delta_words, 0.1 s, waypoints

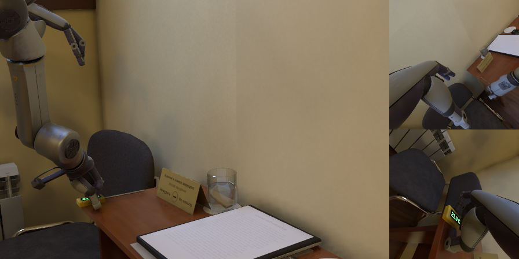R -255 448 1156, 42 89 20, -32 -6 95, 18, tips 17 24 115, 26 80 115, 5 36 99, -11 30 88. L -357 101 1260, 0 100 0, -96 0 -27, 106, tips 17 12 136, 28 -115 137, 6 -116 138, -18 -116 134. Camera 1196, -1 22 97, 100 3 0

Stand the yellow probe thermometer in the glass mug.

R right 0 tipaway 1 close 2t501501499i500499500m500500500r500500500 L right 0
